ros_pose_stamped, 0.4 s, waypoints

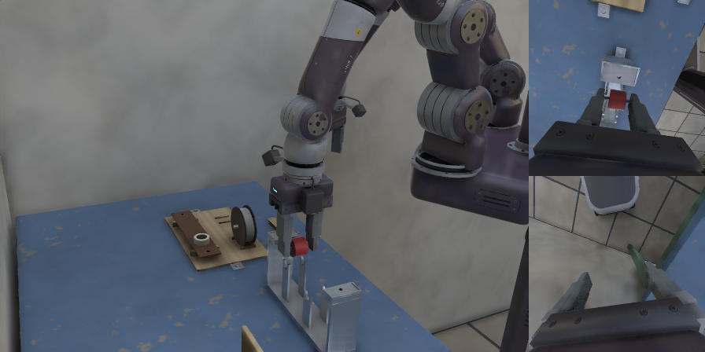R 413 -17 106, 0 0 -100, 0 100 0, 94. L 217 472 114, 0 1 -100, -53 -85 -1, 43. Base. Camera -167 1170 550, 51 -78 -37, -83 -56 3
right_pose: {position: {x: 0.4128, y: -0.0173, z: 0.1060}, orientation: {x: 0.000, y: -1.000, z: 0.001, w: 0.001}}
right_gripper: {position: 0.0940}
left_pose: {position: {x: 0.2169, y: 0.4721, z: 0.1138}, orientation: {x: -0.961, y: 0.276, z: 0.000, w: 0.004}}
left_gripper: {position: 0.0429}
base: {forward: 0.0000, left: 0.0000, turn_left: 0.000}

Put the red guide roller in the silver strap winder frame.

right_pose: {position: {x: 0.4129, y: -0.0171, z: 0.1057}, orientation: {x: 0.000, y: -1.000, z: 0.001, w: 0.001}}
left_pose: {position: {x: 0.2162, y: 0.4765, z: 0.1118}, orientation: {x: -0.961, y: 0.276, z: 0.000, w: 0.004}}
left_gripper: {position: 0.0331}
base: {forward: 0.0000, left: -0.0001, turn_left: 0.000}
